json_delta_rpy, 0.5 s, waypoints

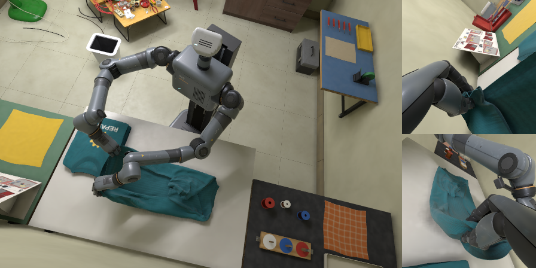R 596 -135 183, 2 15 -99, 10 98 15, 1, tips 15 36 124, 24 54 125, 6 54 126, -13 48 121. L 782 -60 184, 41 -8 -91, -60 72 -34, 0, tips 12 -38 123, 24 -50 124, 6 -54 128, -13 -48 121. Base. Camera 729 307 1324, -38 -11 -92, -56 82 13

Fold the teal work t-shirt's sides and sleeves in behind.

{"right": {"position": {"x": 17.0, "y": -46.5, "z": 30.0}, "rotation": {"roll": 1.2, "pitch": 0.0, "yaw": -0.9}, "grip": 0.00, "thumb": {"thumb_x": 8.0, "thumb_y": 43.9, "thumb_z": -25.0}, "index": {"index_x": -1.8, "index_y": -25.0, "index_z": -13.0}, "middle": {"middle_x": 0.0, "middle_y": -15.8, "middle_z": -8.1}, "ring": {"ring_x": -0.5, "ring_y": 0.2, "ring_z": -0.1}}, "left": {"position": {"x": 17.0, "y": -46.5, "z": 28.0}, "rotation": {"roll": -5.2, "pitch": -6.5, "yaw": -0.8}, "thumb": {"thumb_x": 10.2, "thumb_y": -40.3, "thumb_z": -22.7}, "index": {"index_x": -1.9, "index_y": 21.7, "index_z": -12.7}, "middle": {"middle_x": 0.0, "middle_y": 18.8, "middle_z": -10.5}, "ring": {"ring_x": -0.6, "ring_y": -0.7, "ring_z": -0.1}}, "base": {"forward": -0.1, "left": 0.0, "turn_left": 0.0}}
